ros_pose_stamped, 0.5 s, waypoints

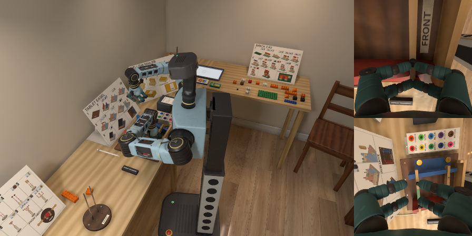R 392 -359 232, -6 -16 -98, -94 35 0, 17, tips 19 -17 109, 19 16 109, -19 16 109, -19 -16 109. L 275 -157 71, 1 0 -100, -96 26 -1, 3, tips 19 9 109, 19 -10 109, -19 -6 107, -19 6 107. Base. Camera 26 972 1212, 6 -77 -64, -100 -9 1
right_pose: {position: {x: 0.3923, y: -0.3595, z: 0.2321}, orientation: {x: 0.569, y: -0.817, z: 0.049, w: 0.072}}
right_gripper: {position: 0.0170}
right_thumb: {thumb_x: 0.0186, thumb_y: -0.0167, thumb_z: 0.1091}
right_index: {index_x: 0.0186, index_y: 0.0165, index_z: 0.1092}
right_middle: {middle_x: -0.0186, middle_y: 0.0163, middle_z: 0.1091}
right_ring: {ring_x: -0.0186, ring_y: -0.0164, ring_z: 0.1090}
left_pose: {position: {x: 0.2747, y: -0.1567, z: 0.0714}, orientation: {x: -0.607, y: 0.794, z: -0.005, w: 0.004}}
left_gripper: {position: 0.0033}
left_thumb: {thumb_x: 0.0186, thumb_y: 0.0092, thumb_z: 0.1089}
left_index: {index_x: 0.0186, index_y: -0.0103, index_z: 0.1090}
left_middle: {middle_x: -0.0186, middle_y: -0.0056, middle_z: 0.1074}
left_ring: {ring_x: -0.0186, ring_y: 0.0057, ring_z: 0.1073}
base: {forward: 0.0000, left: 0.0000, turn_left: 0.000}

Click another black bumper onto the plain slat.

right_pose: {position: {x: 0.3922, y: -0.3596, z: 0.2320}, orientation: {x: 0.569, y: -0.817, z: 0.050, w: 0.072}}
right_thumb: {thumb_x: 0.0186, thumb_y: -0.0161, thumb_z: 0.1089}
right_index: {index_x: 0.0186, index_y: 0.0166, index_z: 0.1090}
right_middle: {middle_x: -0.0186, middle_y: 0.0161, middle_z: 0.1088}
right_ring: {ring_x: -0.0186, ring_y: -0.0164, ring_z: 0.1089}
left_pose: {position: {x: 0.2727, y: -0.1558, z: 0.0618}, orientation: {x: -0.607, y: 0.795, z: -0.005, w: 0.004}}
left_gripper: {position: 0.0000}
left_thumb: {thumb_x: 0.0185, thumb_y: 0.0033, thumb_z: 0.1050}
left_index: {index_x: 0.0186, index_y: -0.0004, index_z: 0.1021}
left_middle: {middle_x: -0.0186, middle_y: 0.0002, middle_z: 0.1031}
left_ring: {ring_x: -0.0186, ring_y: -0.0001, ring_z: 0.1029}
base: {forward: -0.0001, left: -0.0002, turn_left: 0.000}
